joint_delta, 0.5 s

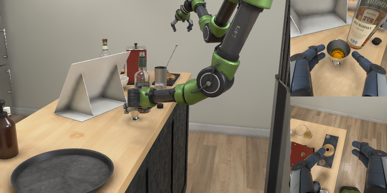R joints 72 39 83 31 -82 90, 342 -899 1261, 4 -63 -77, -98 -16 8, 67, tips 0 -43 145, 12 42 146, -12 42 146. L joints -26 15 62 70 -74 12, 526 -186 974, 43 -75 -50, -87 -50 0, 68, tips 0 43 145, 12 -42 146, -12 -42 146. Torso joints 814. Base. Camera 288 1311 1491, 12 -95 -29, -99 -13 -1

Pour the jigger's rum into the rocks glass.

R500500500500500500501t500500500i500501500m500501500 L499503494500503498490t500495500i500505500m500505500
